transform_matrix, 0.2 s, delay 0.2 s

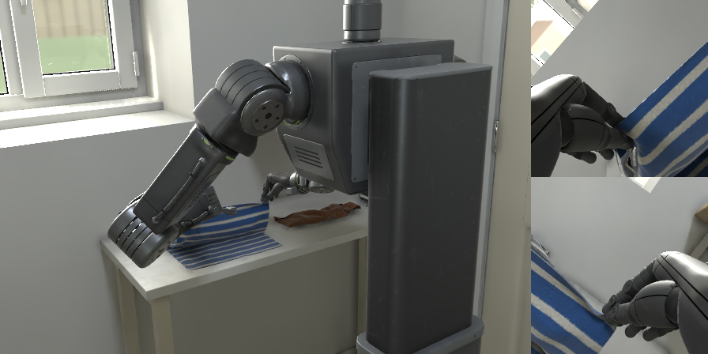R 570 -118 910, 52 25 -82, 83 11 55, 0, tips 13 39 105, 19 43 106, 3 42 106, -11 38 102, -23 39 91. L 571 117 910, 56 -3 -83, -81 18 -56, 0, tips 11 -38 105, 19 -43 106, 2 -40 106, -10 -38 102, -24 -40 92. Base. Camera -701 672 1420, 81 -51 -29, -54 -84 -3
right matrix: -0.225 0.827 0.516 0.570 0.963 0.107 0.248 -0.118 0.149 0.553 -0.820 0.910; gripper: 0.000; thumb: 0.013 0.039 0.105; index: 0.019 0.043 0.106; middle: 0.003 0.042 0.106; ring: -0.011 0.038 0.102; little: -0.023 0.039 0.091
left matrix: -0.165 -0.811 0.561 0.571 -0.983 0.180 -0.030 0.117 -0.077 -0.557 -0.827 0.910; gripper: 0.000; thumb: 0.011 -0.038 0.105; index: 0.019 -0.043 0.106; middle: 0.002 -0.040 0.106; ring: -0.010 -0.038 0.102; little: -0.024 -0.040 0.092
base: 0.000 0.000 0.000

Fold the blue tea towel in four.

right matrix: -0.209 0.878 0.430 0.541 0.966 0.118 0.229 -0.118 0.150 0.463 -0.874 0.879; thumb: 0.015 0.064 0.094; index: 0.016 0.030 0.100; middle: 0.004 0.036 0.102
left matrix: -0.173 -0.861 0.477 0.542 -0.982 0.190 -0.012 0.117 -0.080 -0.471 -0.879 0.879; thumb: 0.016 -0.062 0.095; index: 0.016 -0.029 0.100; middle: 0.004 -0.032 0.102
